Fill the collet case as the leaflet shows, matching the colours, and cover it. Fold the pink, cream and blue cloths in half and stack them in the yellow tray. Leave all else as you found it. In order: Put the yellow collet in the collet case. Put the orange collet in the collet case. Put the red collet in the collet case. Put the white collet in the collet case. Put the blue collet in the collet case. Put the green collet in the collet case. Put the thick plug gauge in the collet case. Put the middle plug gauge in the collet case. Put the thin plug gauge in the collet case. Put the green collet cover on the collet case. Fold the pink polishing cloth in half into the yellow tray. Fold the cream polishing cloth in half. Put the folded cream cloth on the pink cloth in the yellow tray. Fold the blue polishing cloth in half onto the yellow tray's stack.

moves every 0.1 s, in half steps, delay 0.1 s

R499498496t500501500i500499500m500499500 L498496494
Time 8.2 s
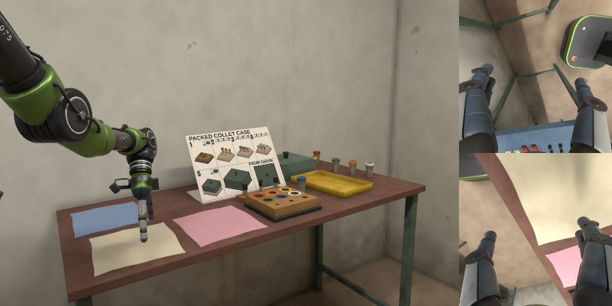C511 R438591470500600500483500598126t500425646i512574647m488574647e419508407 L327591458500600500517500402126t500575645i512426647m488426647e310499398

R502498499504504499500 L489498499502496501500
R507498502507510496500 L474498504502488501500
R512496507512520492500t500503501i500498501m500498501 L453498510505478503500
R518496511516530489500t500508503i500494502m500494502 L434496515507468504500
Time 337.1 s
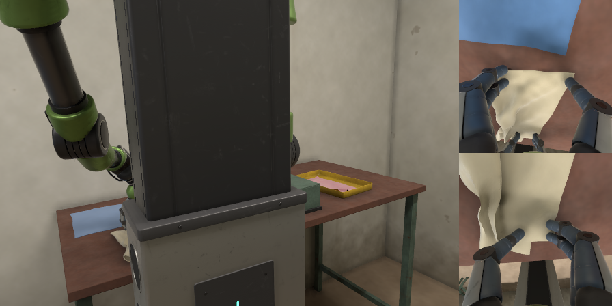C511 R441612479501600501588499548034t500473646i512525646m488525647e523536436 L419611524493600496588508547092t500557645i512448647m488448647e417522438

Rm500501500 L506482498502502499500t500491500i500507500m500505500
L515482500501504498500t500489500i500504500m500505500
L523486501503508495500t500488500i500510500m500511500
L530492502505508494500t500488500i500512500m500512500
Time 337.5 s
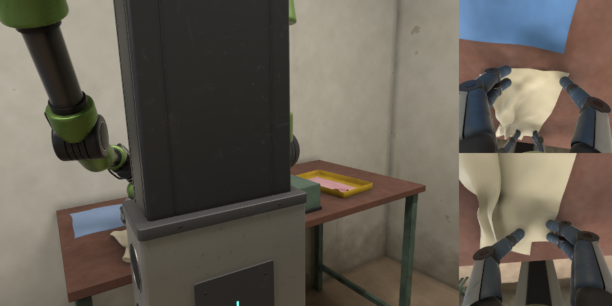C511 R441612479501600500588499548034t500474645i512525646m488525646e523536436 L420609524493600496588508547077t500548645i512454647m488453647e417523436

L530498504505510494500t500488500i500512500m500512500
L528508502505510494500t500488500i500512500m500512500
L521514502503508495500t500492500i500508500m500508500
Rt500499501 L515518500t500492498i500507499m500507499
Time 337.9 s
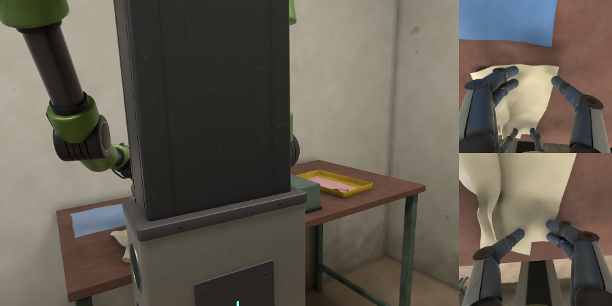C511 R441612479501600501588499548034t500474645i512525646m488525646e523536436 L424609524496600499590504542050t500533646i512466647m488466647e418523436

L506516498t500497500i500503500m500503500
Lt500494499i500505499m500505499
Lt500485496i500512497m500512497
Lt500497500i500503500m500503500
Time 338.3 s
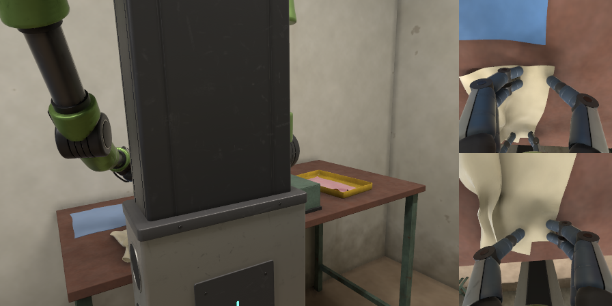C511 R441612479501600500588499548034t500474646i512525646m488525646e523536436 L426611525497600499591503540036t500526645i512473647m488473646e418522438

Lt500504501i500499501m500499501
Rt500498500
hold
L502500499
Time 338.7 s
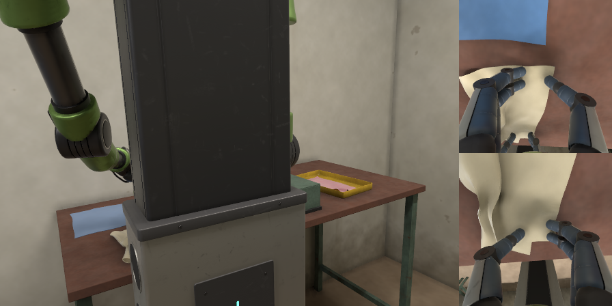C511 R441612479501600500588499548034t500474646i512525646m488525646e523536436 L426611525497600499591503541031t500524645i512476646m488476646e418522438

hold
L502500499
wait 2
L499500498
hold
L499502498t500501501
hold
Rm500500501
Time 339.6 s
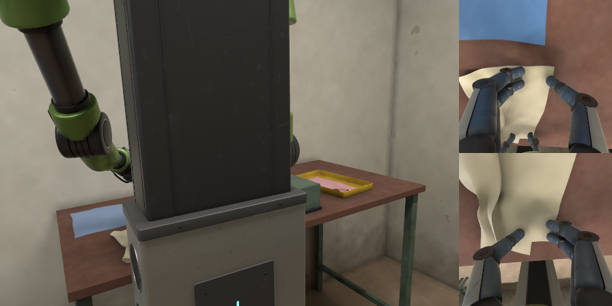C511 R441612479501600501588499548034t500474645i512525646m488525646e523536436 L426612525497600499591503540033t500525645i512475647m488475647e418522438

hold
Rt500498501
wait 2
Lt500502500
hold
Rm500501500 L499500498500500500500
Lt500502501
L499500498501500498500
Rt500498500 Lt500502501
Rt500500499m500499500 L502502499t500501500i500501500
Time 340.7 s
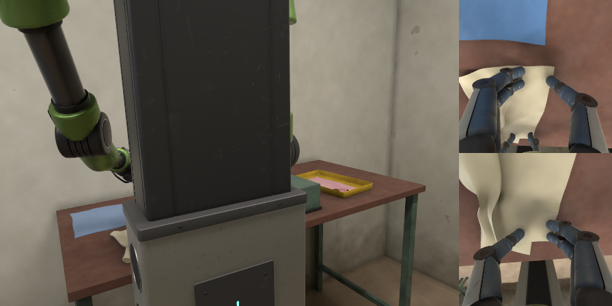C511 R441612479501600501588499548034t500474646i512525646m488525647e523536436 L426612525498600499591502540034t500526646i512475647m488475647e418522438

R502502499t500504499i500498500m500497499 Lt500496499i500503499m500503499
R504502499t500508498i500496499m500494498 L504502501t500492498i500506499m500506499
R504502501t500509498i500495499m500493498 L506500500t500491498i500507499m500507499
R506502500i500495499m500494499 L506500500i500507499
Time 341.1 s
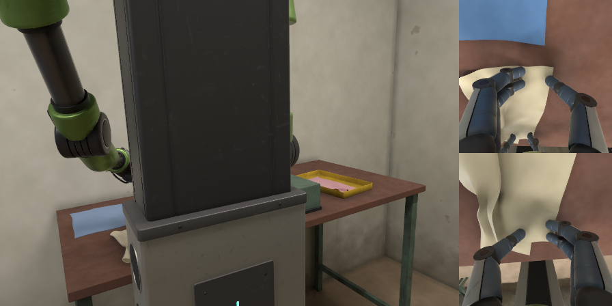C511 R441612479501600501588499548030t500477645i512524646m488523646e523536436 L426612525499600500591501541029t500523645i512476646m488477646e418522439

R507502502t500505499m500496499 L506500500t500495499i500507499m500504499
Ri500496500m500496500 L506500500t500496499i500506499m500504499
R506502500t500503500 L506500500i500506499m500504499
R506502500t500503500i500497500m500497500 L506500500t500497500i500505499
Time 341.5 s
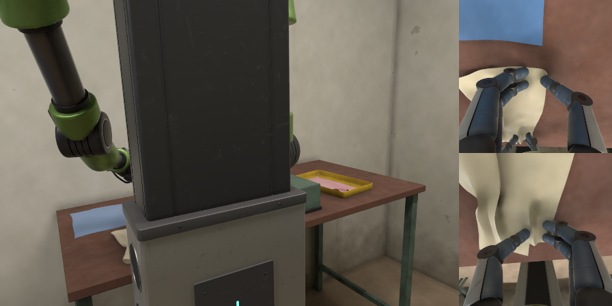C511 R442612479501600501588499548018t500483643i512519645m488517645e523536436 L427612525499600500591501541016t500516643i512482646m488483645e418521439

R507502502t500503500i500497500m500497500 L506500500m500503500
Rt500503500i500497500m500497500 L506500500t500498500i500504499
R507502502t500503500i500497500m500497500 L506502500t500498499m500503500
Ri500497500 L506502500t500498500i500503500
